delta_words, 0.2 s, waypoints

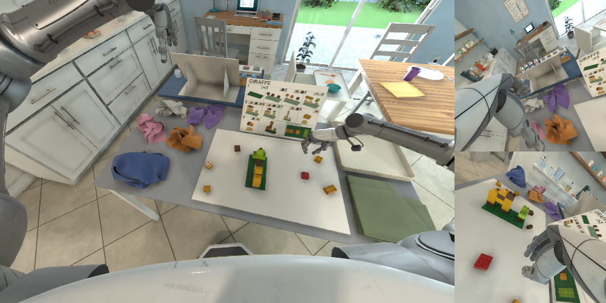R 399 617 455, 0 100 0, -92 0 40, 19, tips 16 33 134, 26 68 135, 7 68 135, -11 44 72. L -180 209 548, 0 100 0, 6 0 -100, 104, tips 9 10 133, 25 -112 135, 6 -113 135, -11 -113 131. Base. Camera 724, 0 81 59, 100 0 0

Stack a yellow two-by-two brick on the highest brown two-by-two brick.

R right 22 down 8 away 3 cw 5 open 4t500497500i500503500m500503500r500500500 L left 1 tipaway 0 B500500500
